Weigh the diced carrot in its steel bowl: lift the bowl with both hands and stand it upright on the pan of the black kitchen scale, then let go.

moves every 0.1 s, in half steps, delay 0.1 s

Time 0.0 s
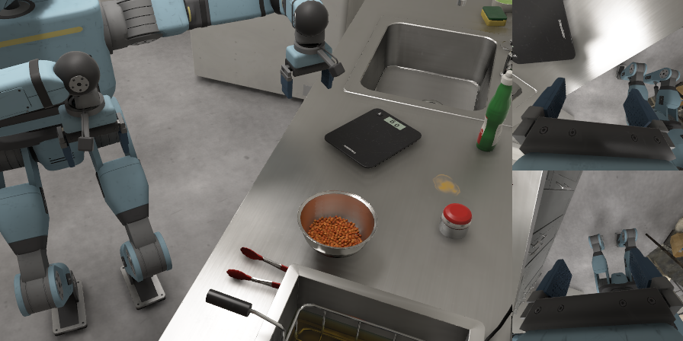C542 R421676460500600500408500461094e325641433 L528687533500600500408500461094e517672628

hold
L508500504
L520500510
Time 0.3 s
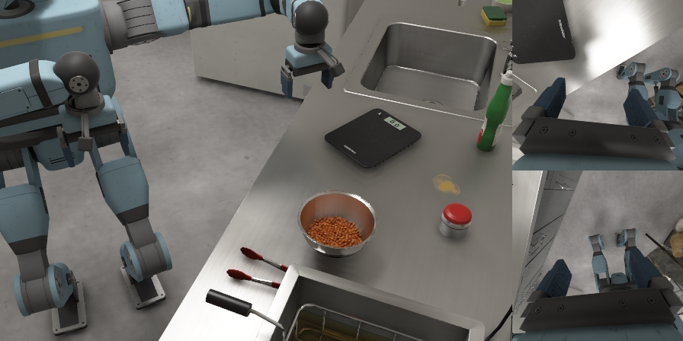C542 R421676460500600500408500461094e325641433 L529687534500600500408500461094e517672628

L543502521500506500500
L568504532498512501500
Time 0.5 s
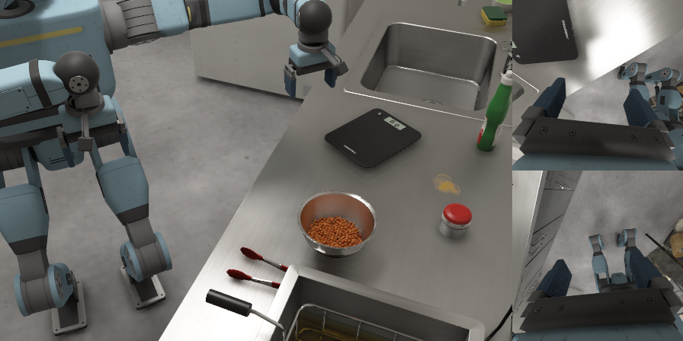C542 R421676460500600500408500461094e325641433 L533688536500600500407500463094e517673629

L584508540497518500500
L589510543497526500500
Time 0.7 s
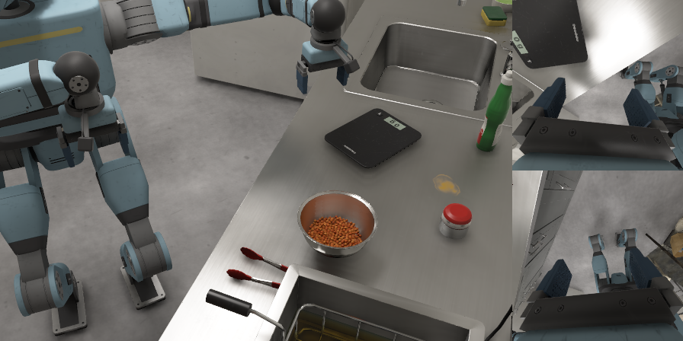C542 R421676460500600500408500461094e325641433 L540688539499600499405499467094e516674630

L590510545497530500500
L588512542497534500500
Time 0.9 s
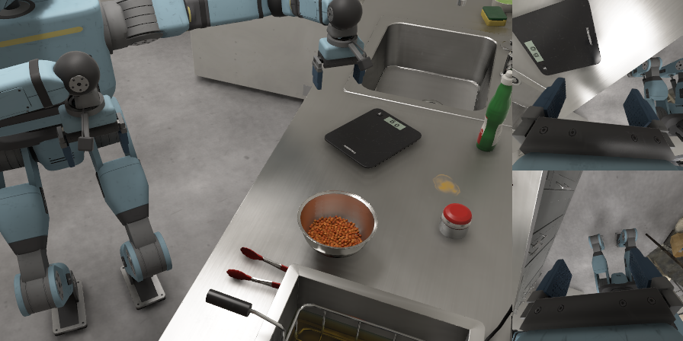C542 R421676460500600500408500461094e325641433 L550689544499600498402498478094e515675632

L584512540496536501500
L577512537496536501500
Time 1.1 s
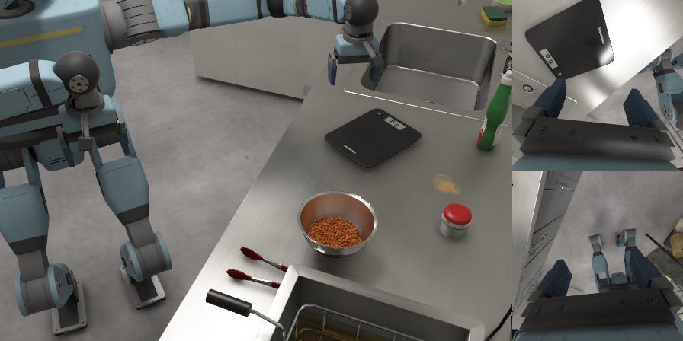C542 R421676460500600500408500461094e325641433 L560690548498600497400498491094e515677633

L571512535497536500500
L568512532497536500500
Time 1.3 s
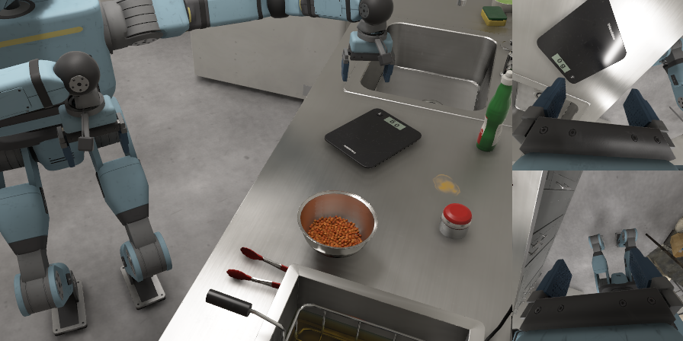C542 R421676460500600500408500461094e325641433 L568692553497600495400497505094e515677633

L564512530496536498500
L560512528496536498500
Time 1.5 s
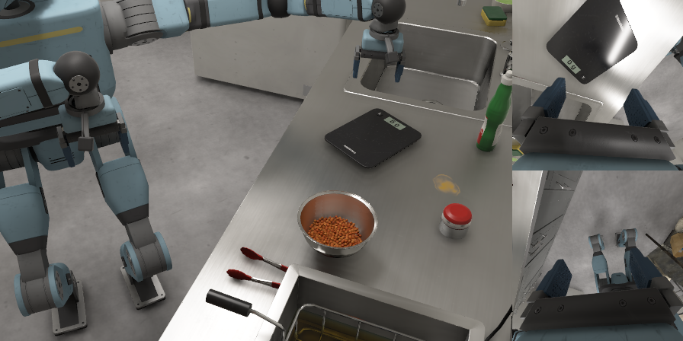C542 R421676460500600500408500461094e325641433 L577693557496600494403497522094e515676631

L557514527496536501500
L555516527496534501500
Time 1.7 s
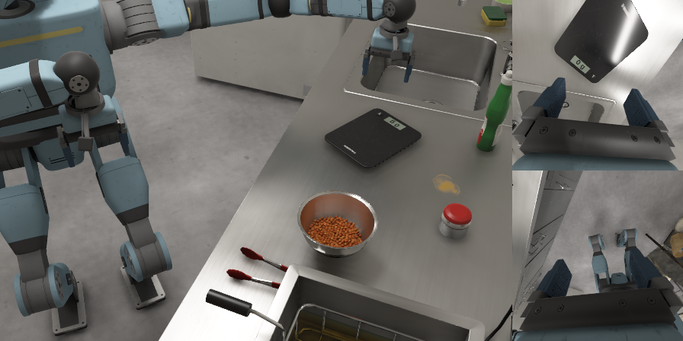C542 R421676460500600500408500461094e325641433 L582695559495600493405497532094e516676631

L553516525497534500500
L552516524497536500500
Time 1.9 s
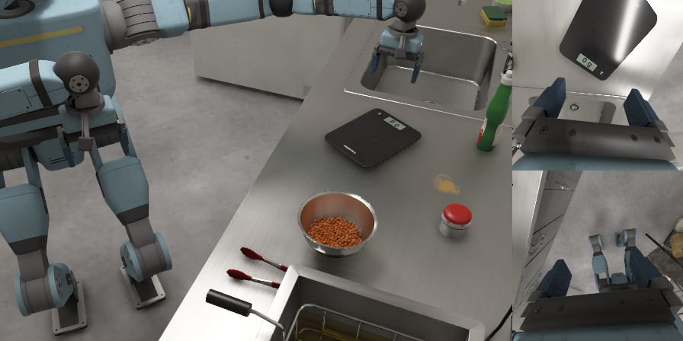C542 R421676460500600500408500461094e325641433 L588696562493599492411497545094e517674629

L548520522497536500500
L545524521497536500500
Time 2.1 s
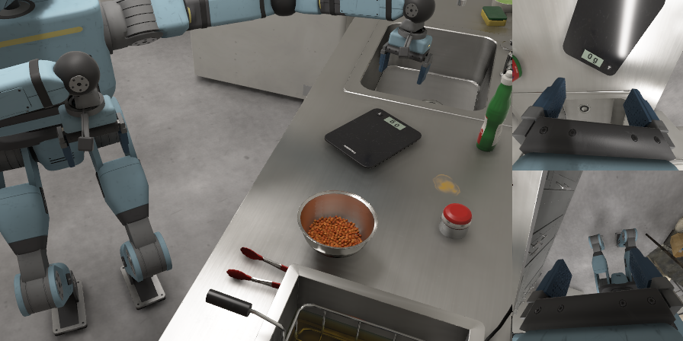C542 R421676460500600500408500461094e325641433 L594698565492599492418498557094e518672627

L545532521496536501500
L546544518496536501500
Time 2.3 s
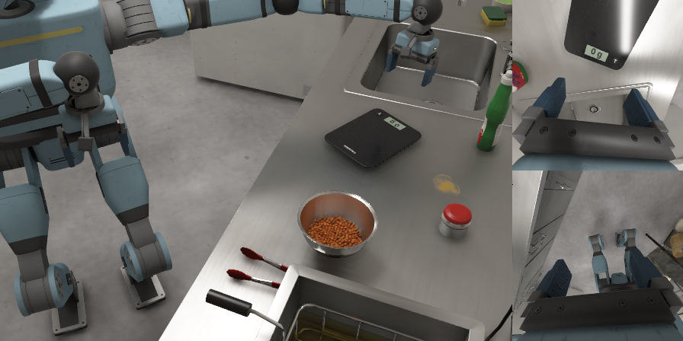C542 R421676460500600500408500461094e325641433 L599701567490599492426498568094e519670625

L534566512497526500500
L519586506499512498500
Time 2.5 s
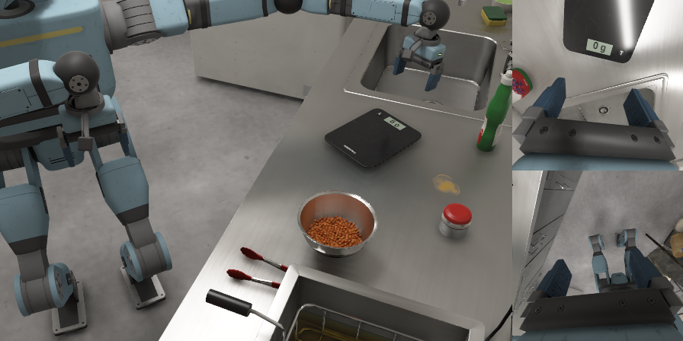C542 R421676460500600500408500461094e325641433 L604707569489599491436499577094e520667621

L507588500
L496574495
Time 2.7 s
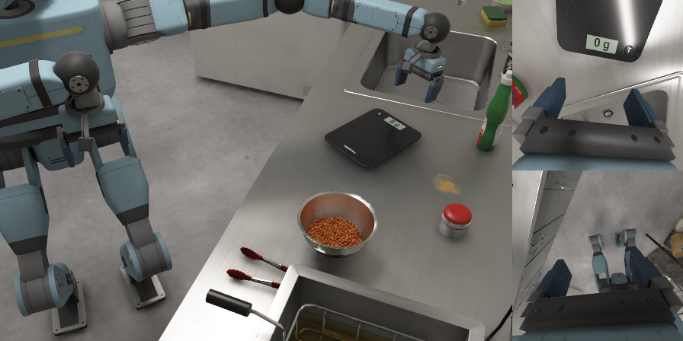C542 R421676460500600500408500461094e325641433 L605717570489599492438500579094e521667619

L492554493
L494534495
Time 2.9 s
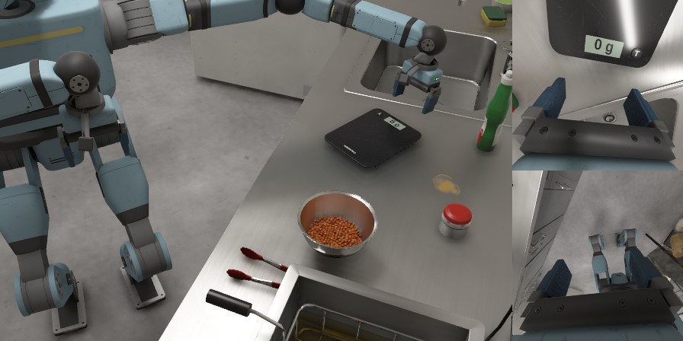C542 R421676460500600500408500461094e325641433 L605725569489599492438500579094e521667619

L496516498
hold
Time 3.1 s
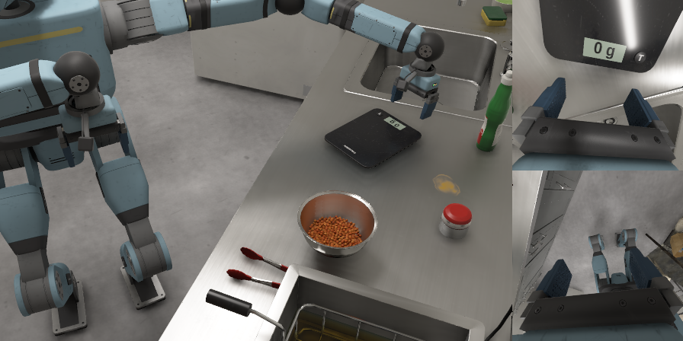C542 R421676460500600500408500461094e325641433 L604728569489599492438500579094e521667618

hold
L500502500
L499512498
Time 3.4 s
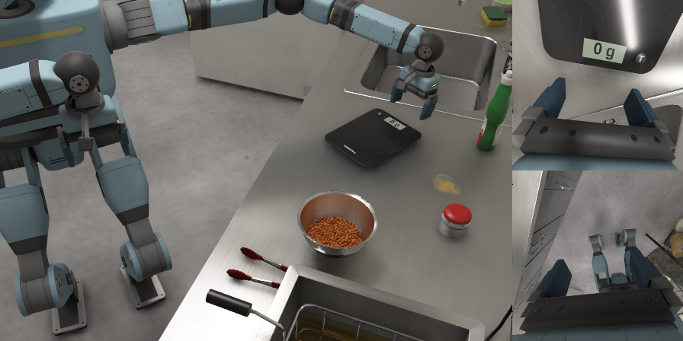C542 R421676460500600500408500461094e325641433 L604728569489599491438500578094e521667619

L498522497
L494532495
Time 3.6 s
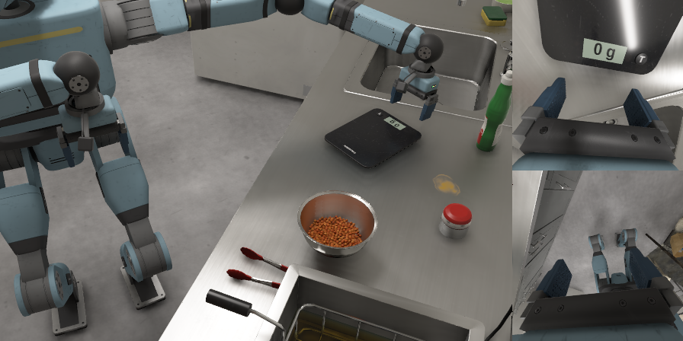C542 R421676460500600500408500461094e325641433 L604729569489599491438500578094e521667618

L490534493
L488522491
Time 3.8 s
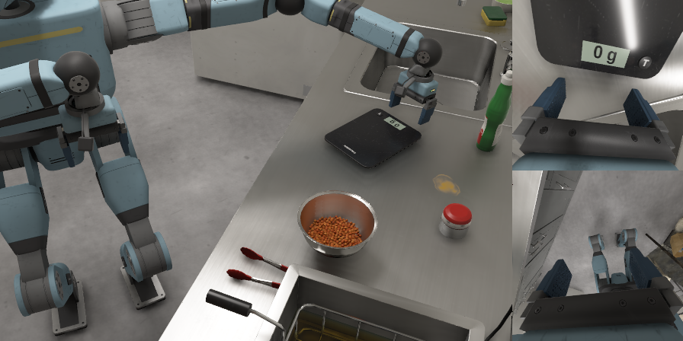C542 R421676460500600500408500461094e325641433 L603733568489599492438500578094e522667618

L487508490
L484500489
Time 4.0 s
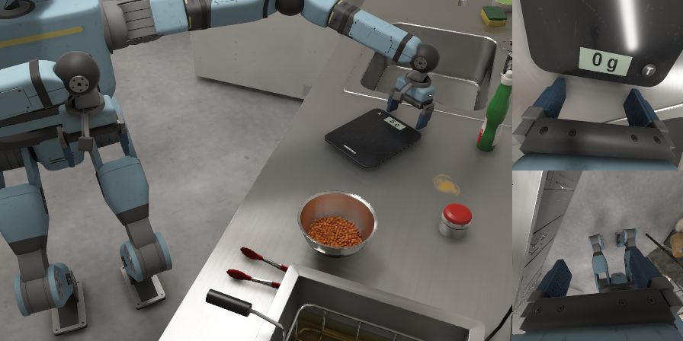C542 R421676460500600500408500461094e325641433 L602735567489599492438500578094e521667618

L478500491500498500500
Re499500498 L465500483500496500500e487528532
